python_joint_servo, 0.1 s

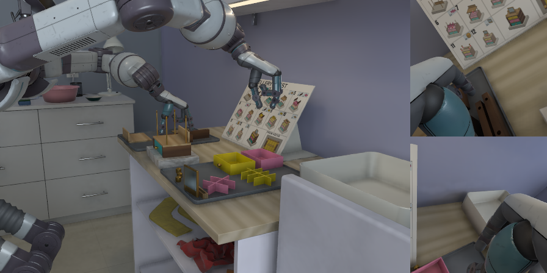R joints 148 23 -111 85 71 -86 100, 902 -74 222, 4 -3 -100, 79 -60 5, 11, tips 22 36 153, 23 80 155, 9 54 93. L joints 128 69 -100 134 47 -81 89, 639 281 68, 2 1 -100, -95 -32 -2, 77, tips 22 8 153, 22 -124 154, 9 -54 93. Torso joints 291. Base. Camera 529 -1208 388, 15 96 -23, 99 -15 0
right.servo_j([2.580, 0.395, -1.933, 1.492, 1.247, -1.494, 1.739])
right.gripper.move(0.011)
right.move_thumb(0.022, 0.036, 0.153)
right.move_index(0.023, 0.080, 0.155)
right.move_middle(0.009, 0.054, 0.093)
left.servo_j([2.232, 1.203, -1.746, 2.336, 0.814, -1.418, 1.552])
left.gripper.move(0.077)
left.move_thumb(0.022, 0.008, 0.153)
left.move_index(0.022, -0.124, 0.154)
left.move_middle(0.009, -0.054, 0.093)
torso.move(0.291)
base.move(0.000, 0.000, 0.000)

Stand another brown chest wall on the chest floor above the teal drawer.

right.move_middle(0.009, 0.054, 0.092)
left.servo_j([2.225, 1.203, -1.748, 2.336, 0.805, -1.415, 1.556])
left.move_thumb(0.021, 0.008, 0.154)
left.move_index(0.022, -0.125, 0.154)
